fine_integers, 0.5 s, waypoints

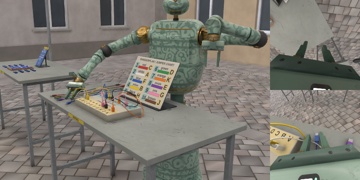R 602 -460 891, 82 18 -54, 21 -98 -2, 30. L 373 378 1145, 16 5 -99, -35 94 -1, 50. Base. Camera 1866 924 1395, -80 -55 -24, -57 82 -1
60215,-46014,89098,-26445,-2661,-14486,2994,37255,37841,114527,-5278,29301,346,5020,0,0,0

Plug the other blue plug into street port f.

60092,-46120,86775,-26403,-2617,-14549,2993,37216,37816,114524,-5274,29298,391,5020,-2,5,-3
